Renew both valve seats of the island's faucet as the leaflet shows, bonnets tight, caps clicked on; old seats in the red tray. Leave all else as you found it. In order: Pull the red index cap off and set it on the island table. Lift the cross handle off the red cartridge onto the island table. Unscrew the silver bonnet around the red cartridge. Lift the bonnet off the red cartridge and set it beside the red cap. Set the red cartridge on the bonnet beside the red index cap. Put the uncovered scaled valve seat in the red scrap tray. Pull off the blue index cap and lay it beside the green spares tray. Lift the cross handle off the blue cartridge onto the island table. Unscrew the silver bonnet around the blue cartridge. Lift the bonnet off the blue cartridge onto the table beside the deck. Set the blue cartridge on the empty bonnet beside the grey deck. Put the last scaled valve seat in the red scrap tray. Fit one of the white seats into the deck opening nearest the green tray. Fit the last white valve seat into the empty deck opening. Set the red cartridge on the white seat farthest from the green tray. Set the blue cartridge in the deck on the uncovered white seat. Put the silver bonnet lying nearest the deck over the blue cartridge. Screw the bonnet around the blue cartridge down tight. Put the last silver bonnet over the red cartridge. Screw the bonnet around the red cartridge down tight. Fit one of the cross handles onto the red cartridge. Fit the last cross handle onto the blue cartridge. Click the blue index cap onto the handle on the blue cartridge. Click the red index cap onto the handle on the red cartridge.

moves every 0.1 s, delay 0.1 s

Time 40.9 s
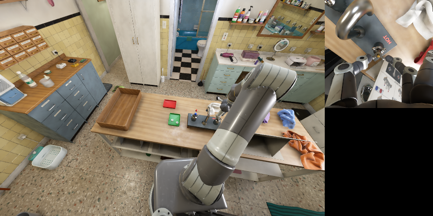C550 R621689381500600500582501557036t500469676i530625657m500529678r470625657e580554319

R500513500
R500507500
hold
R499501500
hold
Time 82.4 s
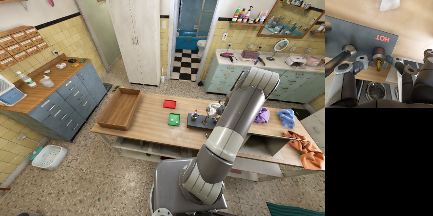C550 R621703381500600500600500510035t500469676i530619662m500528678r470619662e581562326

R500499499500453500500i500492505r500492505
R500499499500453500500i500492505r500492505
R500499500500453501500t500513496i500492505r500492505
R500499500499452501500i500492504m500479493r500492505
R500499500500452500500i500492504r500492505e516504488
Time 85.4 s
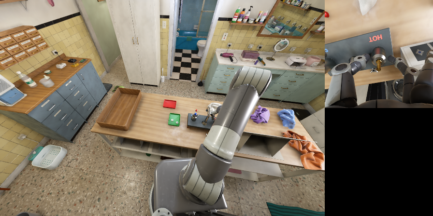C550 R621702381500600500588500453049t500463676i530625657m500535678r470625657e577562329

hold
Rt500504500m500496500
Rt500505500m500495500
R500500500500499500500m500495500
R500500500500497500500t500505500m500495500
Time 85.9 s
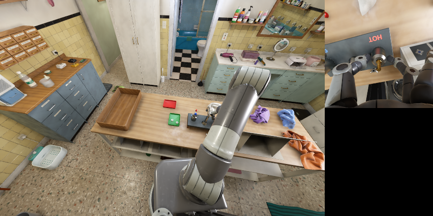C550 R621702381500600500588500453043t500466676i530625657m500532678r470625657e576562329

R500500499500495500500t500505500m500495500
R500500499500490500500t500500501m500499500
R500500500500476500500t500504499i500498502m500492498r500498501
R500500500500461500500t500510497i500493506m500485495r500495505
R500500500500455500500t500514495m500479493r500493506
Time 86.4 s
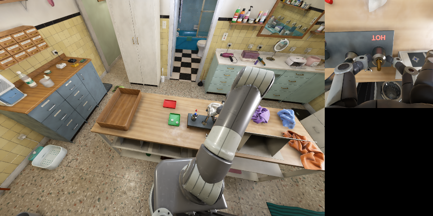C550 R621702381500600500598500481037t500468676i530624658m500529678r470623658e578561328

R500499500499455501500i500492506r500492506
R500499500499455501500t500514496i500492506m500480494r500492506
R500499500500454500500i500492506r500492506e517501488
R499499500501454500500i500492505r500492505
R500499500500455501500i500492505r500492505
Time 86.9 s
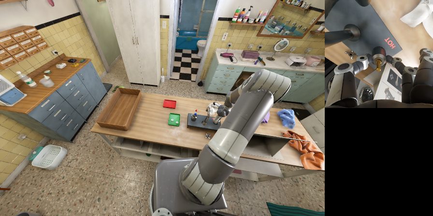C550 R621702381501600500576500565035t500470675i530612667m500528678r470612667e586562322

R500500500500455500500i500492505m500479493r500492505
R500500500500454500500i500492505r500492505
R500499500500454500500i500492504r500492505
R500499500500458500500
R500497500500475500500
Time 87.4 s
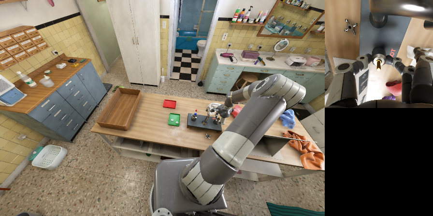C550 R621702381500600500498500600035t500470675i530599674m500528678r470600675e593563317

R500496500500492500500i500496502r500499500
R499497500
hold
R500499500r500498500
hold
Rr500497501
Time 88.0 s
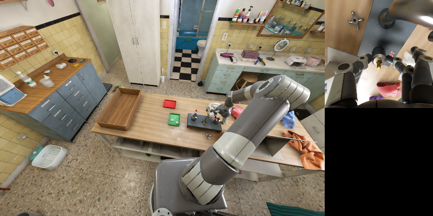C550 R621701381500600500483500599035t500470675i530594677m500528678r470596676e595563315

hold
R500498500
R500489500
R499479500
R499471499
R500467499
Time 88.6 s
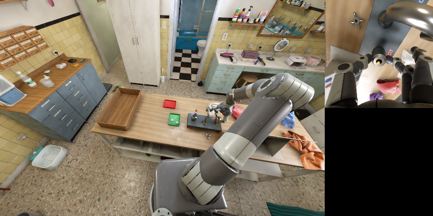C550 R621695381500600501483500599035t500470675i530594677m500528678r470594676e593560313

R501465500
R500466501e494487489
R497470507
R494476516
R489487530
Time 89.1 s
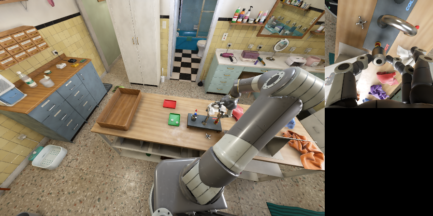C550 R620677383501600501483499599035t500470675i530594677m500528678r470594676e589552308

R485499541
R484510545
R484518544
R485524541500500500500
R486529539
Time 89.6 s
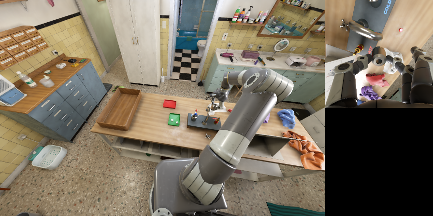C550 R612680406500600499483500599035t500470675i530594677m500528678r470594676e586561322

R487535535
R489539531
R491542525
R493544520e500539519
R496543513
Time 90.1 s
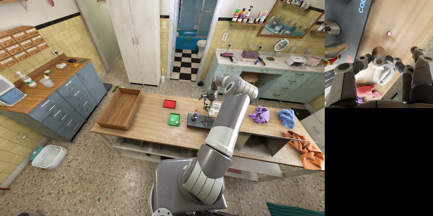C551 R606701423500600499483501599035t500470675i530594677m500528678r470594676e584583338

R498538507
R499529503
R500521501
R500513500
R500508500
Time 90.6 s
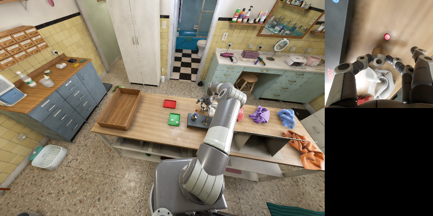C550 R605718426500600499483501599035t500470675i530594677m500528678r470594676e584598344

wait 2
Rt500510497m500484495
Rt500503499m500495499
Rt500499500m500501500
Rt500498500m500502500
Rt500497500m500503500
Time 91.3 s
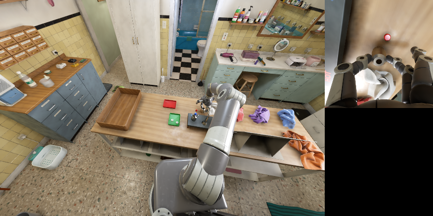C550 R605720426500600500483500599037t500469676i530594677m500529678r470594676e584599344

R500499500t500496500m500504500
R500490500500499500500t500495500i500515492m500504500r500514493
R500478500t500497500i500522487r500517491
R500467499i500522486r500517490
R501460497i500515489r500516489
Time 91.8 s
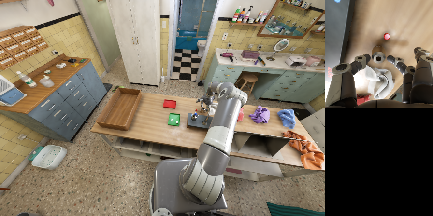C551 R605715426500600500482500598047t500464676i530606671m500534678r470605671e584595343

R503454493i500510492r500514490
R504452487i500507495r500510492
R507453480r500505495e504463478
R510456473e506463474
R513463466i500500499r500502498e505463471
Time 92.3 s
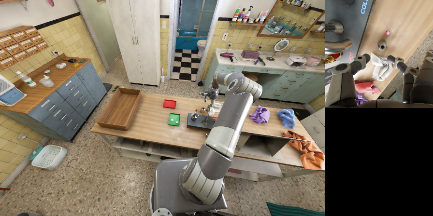C550 R607690420500600501482499598048t500463676i530624657m500535678r470623659e584576335

R514470460i500502498e505465468
R516479455499501501500i500503497
R518488453i500503497
R518501453i500505496
R516514456
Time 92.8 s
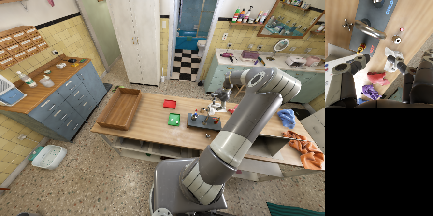C550 R615675398500600501483499599048t500463676i530621660m500535678r470625656e587557317

R513528465i500503497
R509538476
R505541488
R502537496
R499529500
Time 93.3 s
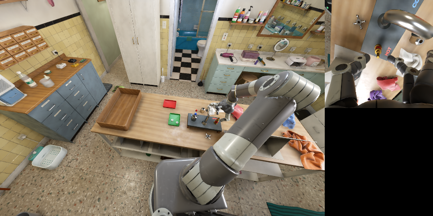C550 R621691381499600500483500599048t500463676i530625657m500535678r470625656e593558312

R500522500500500499500
R500515500
R499508500e504505501
R499503500
R500501499
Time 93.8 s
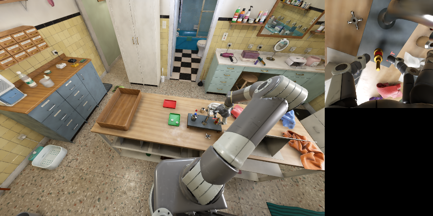C551 R621702381500600500483500599048t500463676i530625657m500535678r470625656e596564316

hold
hold
Rt500504500m500496500
R500499500t500505500m500495500
Rm500495500
Rt500505500m500495500
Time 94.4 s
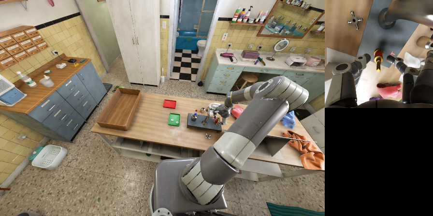C550 R621703381500600500483500599043t500466676i530625657m500532678r470625656e596564315

Rt500504500m500495500
Rt500504500m500495500
R500500499t500504500m500495500
R500500499500499500500t500504500m500495500
Rt500504500m500495500
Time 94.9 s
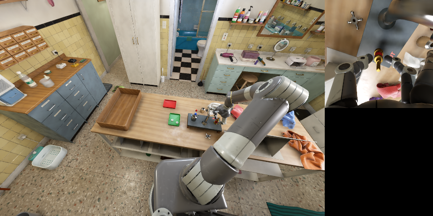C550 R621703381500600500483500599030t500472676i530625657m500525678r470625656e596564315

Rt500504500m500495500
Rt500504500m500495500
Rt500502500m500496499r500500501
R500499500t500507497i500495504m500488495r500496503
R500496500t500512495i500493506m500480491r500493506
R500488500t500515494i500493506m500477490r500493506
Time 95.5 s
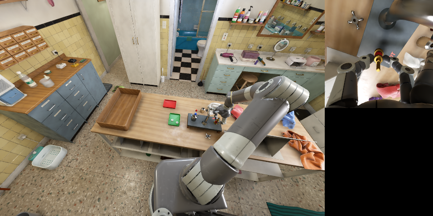C550 R621702381500600500482500598021t500475676i530624658m500520678r470624657e596564315

R499479502i500492506r500492506
R496473511i500492506r500492506
R492472523i500492506r500492506
R487479536i500492505r500492505
R483487545i500492505r500492505
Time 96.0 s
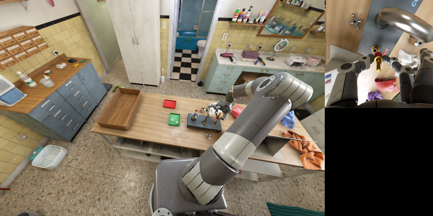C550 R619691386500600500482500598019t500477675i530612667m500519677r470612667e592560315

R482495549i500492505r500492505
R482502549i500492505r500492505
R482510548500501500500i500493503r500491504
R483516545
R486522538
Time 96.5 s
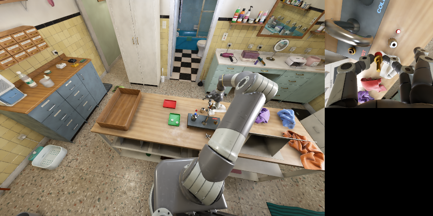C550 R610690413500600499483501599019t500477675i530600674m500519677r470600674e586572331

R490526528i500497501r500498501
R494524516
R498520507
R500513502
R500507501e505504498
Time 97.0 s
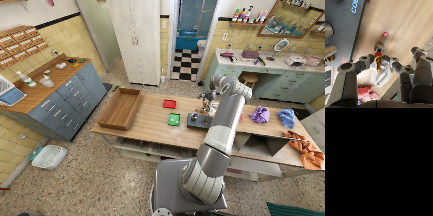C551 R605702426500600499483501599019t500477675i530595676m500519677r470595676e582588342

R500503500e503501498
R500501499501500500500e501499500
R500500500e501499499
hold
hold
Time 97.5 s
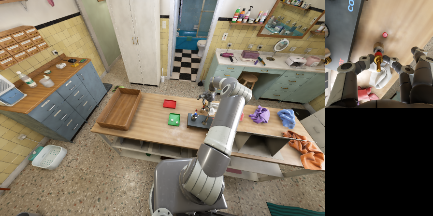C550 R605704426500600500483500599019t500477675i530595676m500519677r470595676e584589341

hold
R499506500
R499512500
R500514500
R500510501
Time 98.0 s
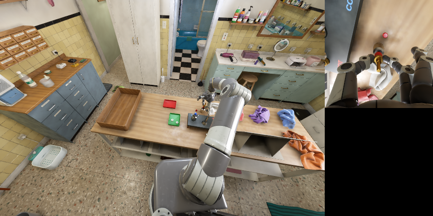C550 R605707426500600500483500599019t500477675i530595676m500519677r470595676e584591342

R500507500
R500504500
hold
hold
Rt500510497m500483494
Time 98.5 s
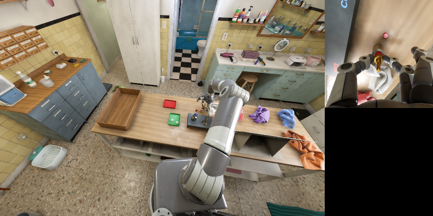C550 R605710426500600500483500599019t500477675i530595676m500519677r470595676e584593343

Rt500504499m500494498
Rt500499500m500501500
Rt500498500m500502500
Rt500497500m500503500
R500499500t500496500m500503500
R500491500
R500480499t500499500i500510495m500504500r500510495
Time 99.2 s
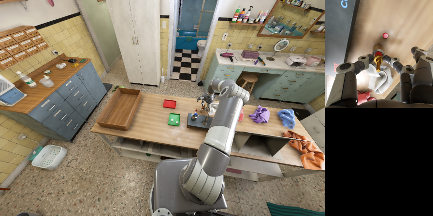C550 R605710426500600500483500599026t500473675i530595676m500522678r470595676e584593343

R501469497i500516491r500519489
R502462494t500499500i500517490r500520488
R505459485i500515490r500518488
R509461476i500512492m500501500r500512491
R512469466i500509494r500508494
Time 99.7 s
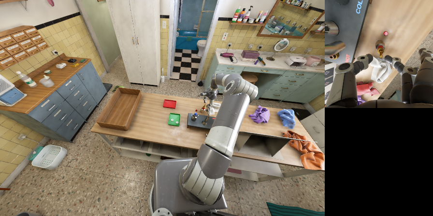C551 R606693423500600501483499599032t500471675i530613666m500526678r470616664e583579337

R515478460i500507494r500505496e510467470
R517488456i500504496e512472469
R518496454e510477471
R516506455e509484475
R515514457e510490479
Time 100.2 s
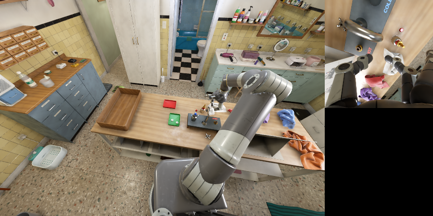C550 R614683401500600501483499599033t500471675i530623657m500527678r470625657e588562321

R514525462i500501500e512498486
R512533469e513506494
R507536481e512513502
R503534491e510516506
R501527496e507514508
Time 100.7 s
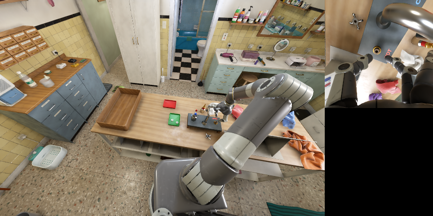C550 R621697383500600500483500599033t500471675i530625656m500527678r470625657e594562314

R501519498e504511507
R500512500e502507504
R499507500e501504503
Re501501501
hold
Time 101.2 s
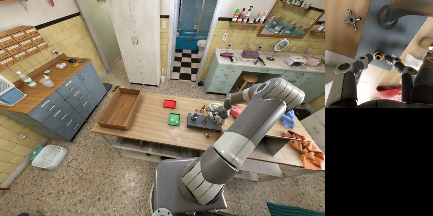C550 R621707381500600500483500599033t500471675i530625657m500527678r470625657e597567317

R500500500
hold
Rt500503500m500496500
Rt500504500m500495500
hold
Rt500504500m500495500
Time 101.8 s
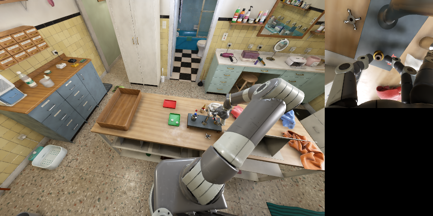C550 R621708381500600500483500599029t500472675i530625657m500524678r470625657e597567317

R499500499t500504500m500495500
Rt500504500m500495500
Rt500504500m500500501
Rt500504501m500501500
Rt500499500m500498499
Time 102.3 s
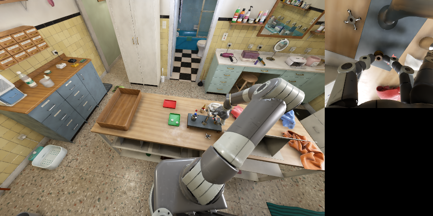C550 R621708381500600500483500599019t500478675i530625657m500520679r470625657e597567317

R500499500500499500500t500502499i500499501m500491497r500499501
R500496500t500503499i500496503m500490497r500496503
R500488500t500504498i500494505r500494505
R500478502t500506498i500494505m500492497r500494505
R498468510500499500500t500507498i500492506m500491497r500492506
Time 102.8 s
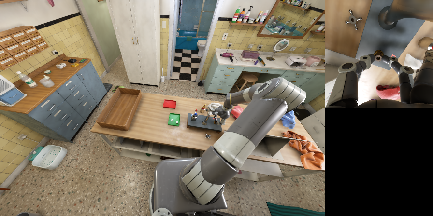C551 R621705381500600500482500598016t500478676i530621660m500517678r470621660e596566316

R496463520499497500500t500507498i500492506m500490497r500492506
R493465530499496500500t500508497i500492506m500488496r500492506
R490470538500496500500t500508497i500492505m500487495r500492505
R487475542500495500500t500509497i500492505m500486495r500492505
R483480543500494500500i500493504r500493504
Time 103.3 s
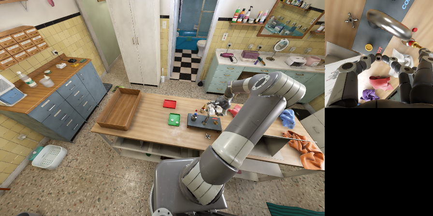C550 R618687394500600500477500597015t500479675i530610668m500517678r470610669e591561318

R480484544500493500500i500492504r500493504
R478486543500493500500
R475489542500493500500i500494503r500495503
R472492541500492500500i500494503r500496502
R468494539500491500500e485521523
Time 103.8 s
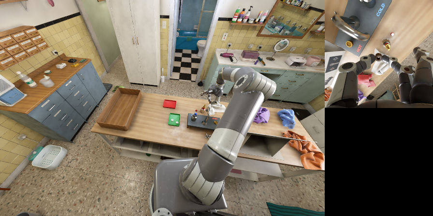C550 R607678418500600499465500594015t500479675i530599674m500517678r470600674e583569331

R465496537501491499500
R463498534501491499500r500498500
R460500532501491500500
R458503529501491500500r500498501
R456505525500491500500
